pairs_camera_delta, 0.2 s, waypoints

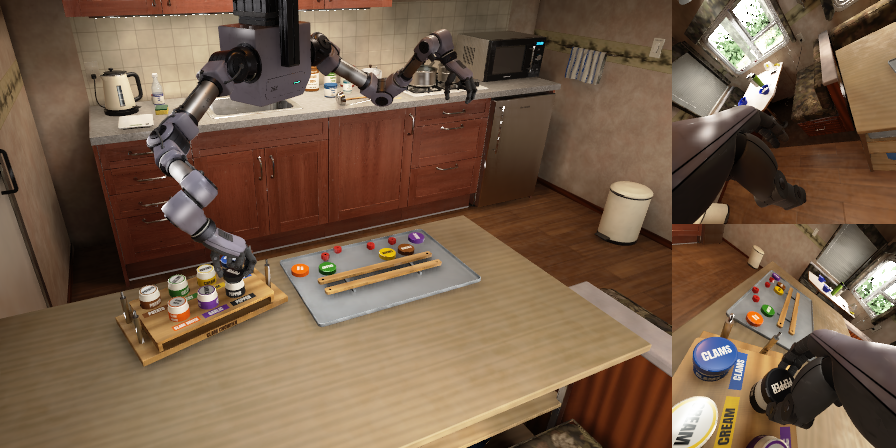R -268 124 1267, -3 88 47, 97 -10 23, 46, tips 15 16 124, 23 77 125, 5 78 125, -12 42 56, -28 40 51. L 463 -478 1845, 0 88 48, -82 -28 51, 66, tips 15 -6 125, 24 -88 125, 5 -87 126, -11 -40 66, -27 -38 59. Base. Camera 1673, 1 -88 -48

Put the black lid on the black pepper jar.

R: position x=+4 y=+1 z=+2 rotation rx=-1.4 ry=-2.6 rz=+4.7 grip=-14 thumb thumb_x=+3 thumb_y=+29 thumb_z=-7 index index_x=-1 index_y=-16 index_z=-3 middle middle_x=+0 middle_y=-14 middle_z=-4 ring ring_x=+0 ring_y=+0 ring_z=+0 little little_x=+0 little_y=+0 little_z=+0 | L: position x=+0 y=+0 z=+0 thumb thumb_x=+0 thumb_y=+0 thumb_z=+0 index index_x=+0 index_y=-1 index_z=+0 middle middle_x=+0 middle_y=+0 middle_z=-1 ring ring_x=+0 ring_y=+0 ring_z=-1 little little_x=+0 little_y=+0 little_z=+0 | base forward=+0 left=+0 turn_left=+0.0
